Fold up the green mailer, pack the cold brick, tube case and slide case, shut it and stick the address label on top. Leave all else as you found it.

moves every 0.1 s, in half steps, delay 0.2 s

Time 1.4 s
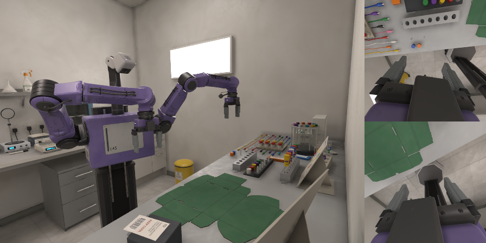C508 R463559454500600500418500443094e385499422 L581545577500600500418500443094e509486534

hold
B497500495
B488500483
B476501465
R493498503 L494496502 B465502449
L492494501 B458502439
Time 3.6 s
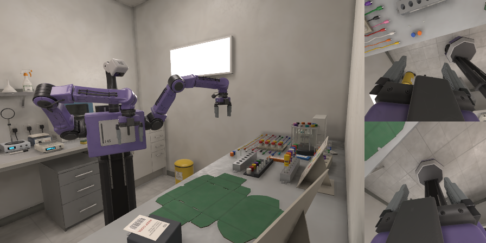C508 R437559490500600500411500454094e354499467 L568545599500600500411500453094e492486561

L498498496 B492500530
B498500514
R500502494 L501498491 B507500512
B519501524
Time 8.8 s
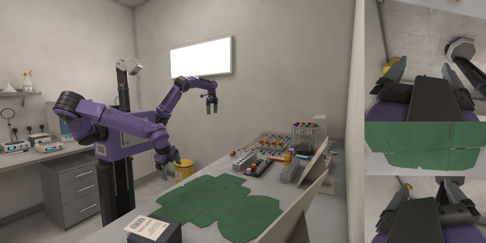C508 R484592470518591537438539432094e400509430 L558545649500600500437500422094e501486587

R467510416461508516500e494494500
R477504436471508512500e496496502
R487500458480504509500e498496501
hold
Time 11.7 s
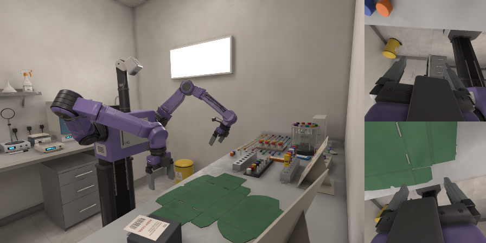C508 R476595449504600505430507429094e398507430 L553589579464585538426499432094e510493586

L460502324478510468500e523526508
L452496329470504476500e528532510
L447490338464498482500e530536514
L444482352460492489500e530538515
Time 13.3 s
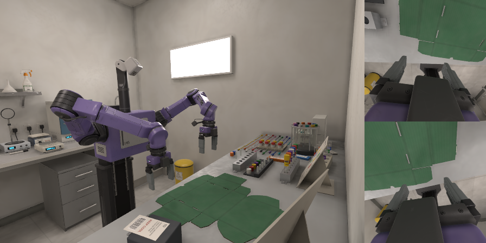C508 R476595449504600505430507429094e398507430 L532579506495600496430494429094e521508590

hold
R498504501499500498489 L500506500500500500491
R499522503 L500534500
R499542503500500500489 L498568501500500500482
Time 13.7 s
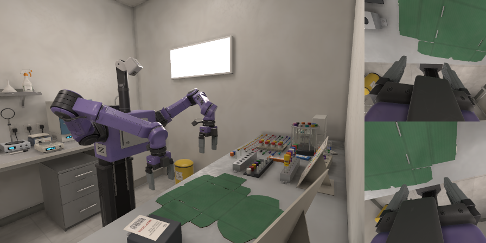C508 R476595449504600505430507429094e398507430 L532579506495600495430493429094e521508590

R500558504500500500500 L498594501e519534490
R502564504500500500491 L498604501500500500491e523540488
R502566504 L498606501
R500562504500500500497 L496604502498500501493
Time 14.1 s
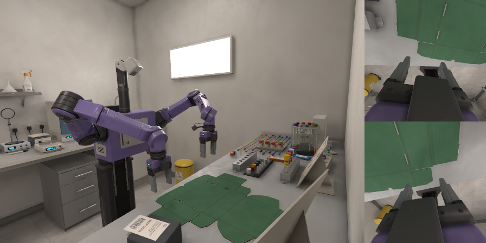C508 R476600450505600505430507429072e400509430 L532587506495600495430493429076e522511589

R500554504e519526494 L496602502
R499544503 L496594502
R501534502 L498578501
R500526500 L497556499
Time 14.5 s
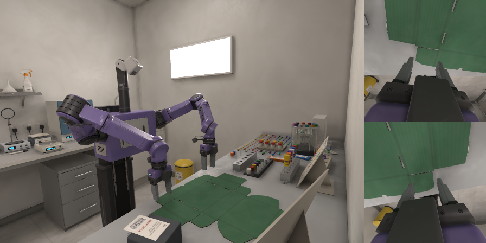C508 R476611450505600505430507429060e404512429 L532605506495600495430493429060e526517586

R501518502 L497534499
hold
hold
R500506500
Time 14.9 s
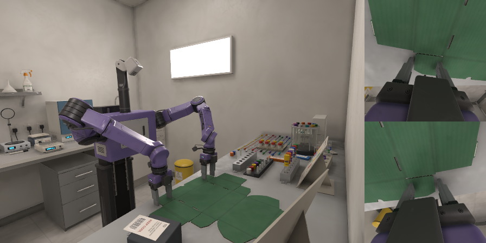C508 R476615451505600505430507429060e406515428 L531615506495600495430493429060e527521583

hold
hold
R508504508 L493502494
R511500515 L487500490
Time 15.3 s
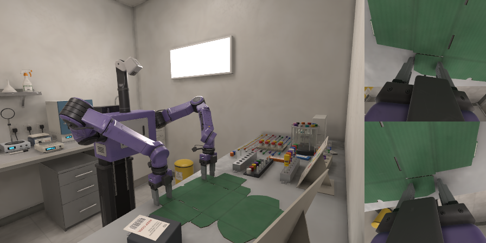C508 R476615451504600504430506429060e406515429 L531615506496600495430493429060e527521583

R507498521 L481498495
R497494523503502497500 L478494505e501500513
R481484532506502493500 L467484520494500507500
R470472543512500486500e448490485 L454472530488500512500
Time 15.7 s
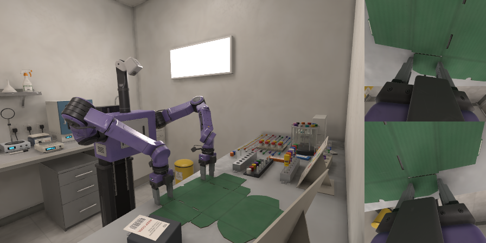C508 R477615452504600504430506429062e407514429 L530615506496600495430494429062e527521582

R463460552526500474500e406506468 L446458538474500526500
R461452558539500459500e363532454 L440450538463500540497
R470446556552500448500e333566449 L442446531450500551500
R479446552558500441492e323596457 L447446523442500559493
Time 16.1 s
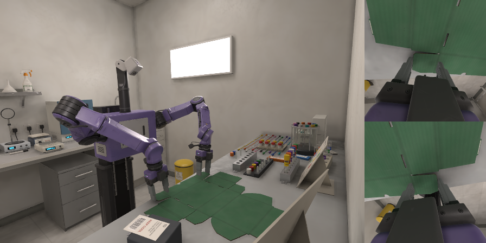C508 R471611458512599511431516430063e401513428 L524611511488599488431483430063e527521591

R495450545561500439500 L455452506440500562500
R512460538560500442482 L461464490441500562487
R526476537545502457500 L461480475457500547500
R538496543527502476488 L457500464476500530488
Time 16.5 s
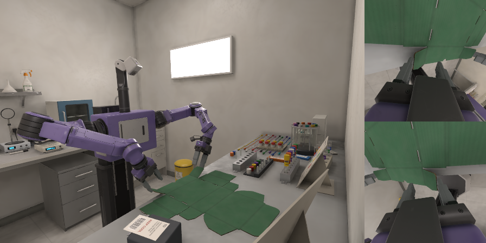C508 R467602464539584538442555440050e373524420 L518601516462584460441445441050e524531614

R549512553507502497500 L446514454497500508500
R557526558492500512493 L441528447513500495494
R561546561482500523500 L439548443523502484500
R564544553477500527497e662416529 L449538441525500476496e523446399
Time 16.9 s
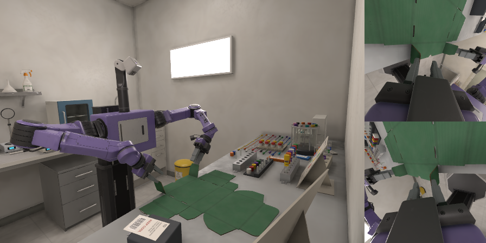C508 R472599472548574547448567447028e373528419 L510599510453574452448433448028e524534615

R546542548476500525500e651428543 L452542453526500474500e518446393
R535548542476500521500e635450547 L454548463522500475500
R528552530484500513500 L469550472515500483500
R520548517 L483548481
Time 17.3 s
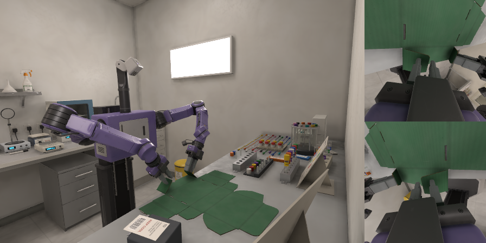C508 R481605479537585538441553440025e393518423 L503605502462585462441447440024e527528602

R510534509 L492532492
R503508503498502501504 L497508497502500499504
R501468497492500508500 L502466499508500494500
R502430484487500516510 L514428498514500487511
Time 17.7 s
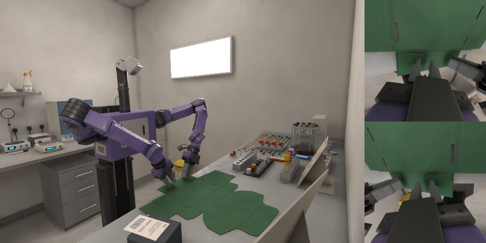C508 R483611482534588533438547437025e406515428 L500611499468588466437453437024e528524591

R508418447482500519500e479462513 L553418491518500481500e479442487
R512434410479500522510e482482503 L590436486521500478510e484460472
R514466375479500522500e489504494 L623468483521500478500e494484461
R511492356481500521506 L644492487522500480506e498496460
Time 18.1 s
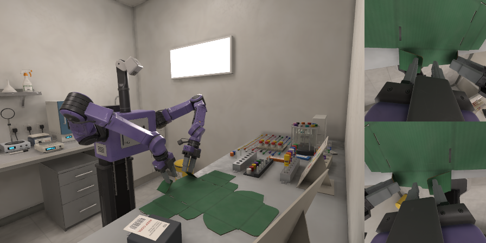C508 R484602478527593526435537434047e405510431 L505602498474593473435463434047e526518590

R490510352482500519500 L647510509518500481500e502504473
R462520360484500518504 L641520536518500481504e505512491
R434528369483500516500 L629528565515500483500e508516514
R417534381485500515500 L619536582515500485500e509522531
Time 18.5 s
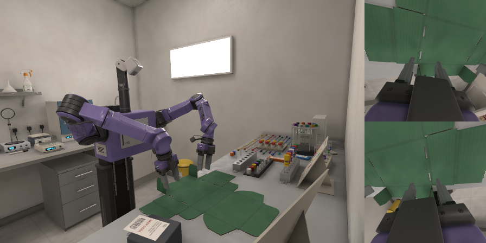C508 R485601455516598515431522431058e403511429 L527600497484598485431478431058e525516584

R415550392486500513500 L608552585512500486500
R422562407489500511500 L594562578511500489500
R446550438492500508500 L562550554508500492500
R469530468495500504503 L532528530505500496503
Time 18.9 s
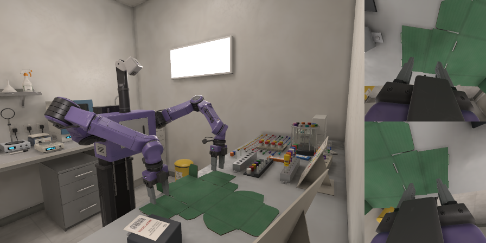C508 R473606436508599507430511429058e395514426 L546607510492599492430489430058e527519587

L511510511
hold
hold
hold
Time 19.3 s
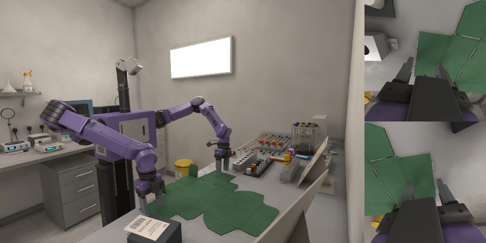C508 R468612430506600505430508429061e392516424 L552612515494600495430492429061e527522589

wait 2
R504510498 L501510497
R506520498 L505520496
R506524498 L505524496
R506520500 L502520495
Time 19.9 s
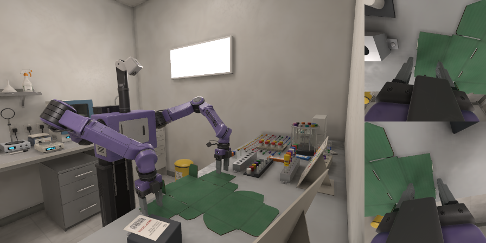C508 R468612430506600505430507429061e392516424 L552612515495600495430493429061e527522589

R509510505 L494510492
R512504512 L488502488
R512498512 L487498490
R508496508 L492496492
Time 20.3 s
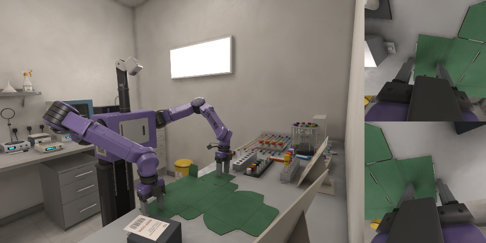C508 R469615430505600505430507429061e394517424 L552615514495600495430493429061e528523587

R506486504e497500499 L496486495
R505476507e491496499 L493476494e499494507
R508462509505500496500 L490462491497500503500e497492512
R510454513508500492500 L486454488492500508500
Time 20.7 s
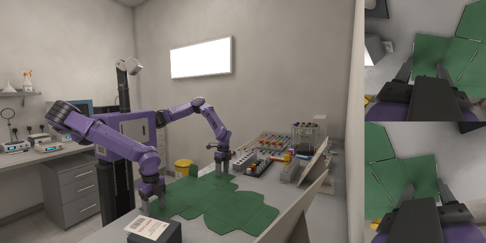C508 R470614431505600504430506429062e396516424 L552614513495600495430493429062e528523586

R519446518512500488500 L481448482488500512500
R524442525515500485500 L475444476485500515500
R530446531517500484500 L467446468483500516500
R537452536516500482500 L463454464484500518500
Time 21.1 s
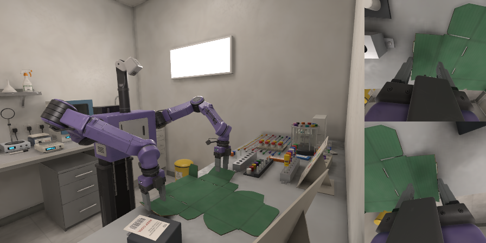C508 R472607432508599508430511429063e393515424 L550607512492599492430489429063e527521588

R541462539515500485500 L459464461485500515500
R537470536512500488500 L463472464488500514500
R522470521507500495500 L478470479494500507500
R510466502500500500500e497492503 L498466490500500500500e497492499
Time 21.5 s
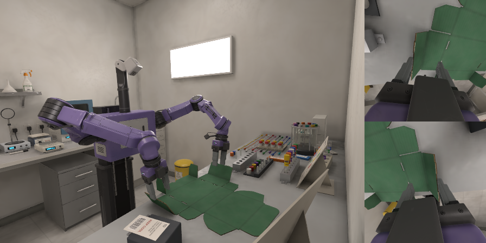C508 R476598437516598515431522431062e390514425 L545598506485598484432479430062e526519590

R527474478493500505500e529494507 L523474473506500493500
R554490458489500509500e566500513 L542490445511500489500
R579510445488500512500e602510520 L553512419512500488500
R592524441488500514500e613522526 L558526406514500487500
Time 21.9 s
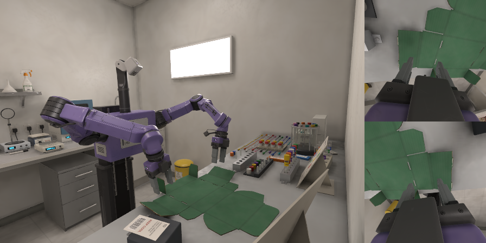C508 R480594437515598514431521430061e391513425 L545594503486598485432479430061e526518589

R590540447488500514500e614538528 L553542410512500488500
R579556456488500512500 L542556419510500487500
R560576472 L526576439
R542590487 L513590458
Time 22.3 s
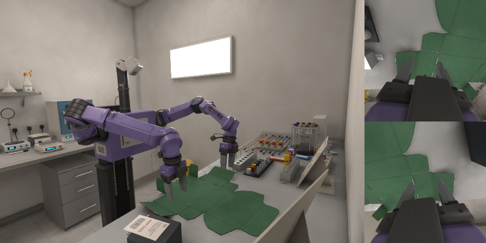C508 R494598428507599508430511429061e409515429 L555598489492599493431489429061e525521569

R522572495 L506572478501500497500
R508542499 L501542491
hold
L498502501
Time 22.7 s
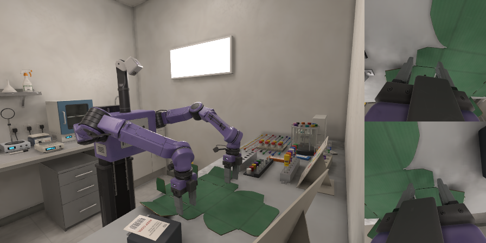C508 R501611425504600506430507429061e421524433 L557611482494600495430492429061e523530556

hold
hold
R500512500 L500512500
R499520503 L498520501
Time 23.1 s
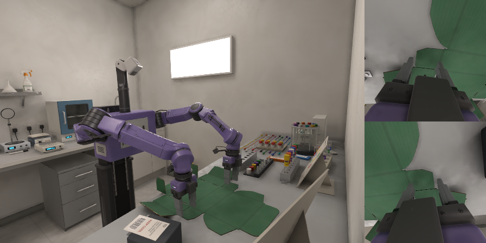C508 R501611426505600505430507429061e421525433 L557612482495600495430493429061e523531555

R499524503 L496524502
R502518504 L497518499
R508510508 L492510492
R512504512 L488504488
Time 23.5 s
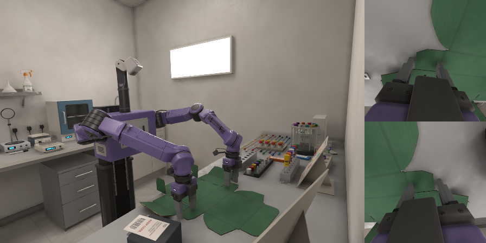C508 R501614426505600505430507429061e422526433 L557614482495600495430493429061e523531555

R512498512 L488498488
R508494508 L492494492
R505484507504500494500e487500490 L493484494495502504500
R505472507511500489500 L491474495488502512500
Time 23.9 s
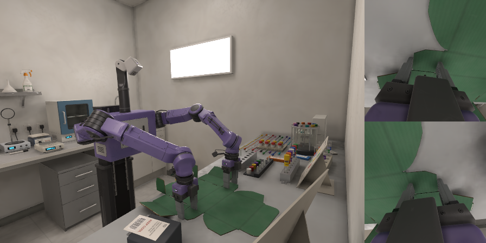C508 R502615427505600505430507429062e423527433 L556615481495600495430493429062e523532554

R507462510524500475500 L491462493474500526500e521506543
R509454511540500461497 L487454490463500540497e529524557
R513448514552500448500 L486448488450500551500
R515446515559500440500 L485448485442500559500
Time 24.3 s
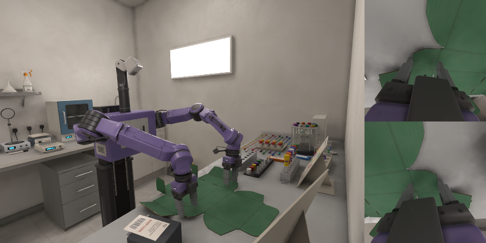C508 R503611427512599511431516430063e420526431 L555611480488599488431483430063e524531557

R519452520560500438500 L481452482439500561492
R524460525559500440483 L477462477441500560484
R531476532545500457500 L469480468456500545500
R541498539527500478489 L461500460477500527488
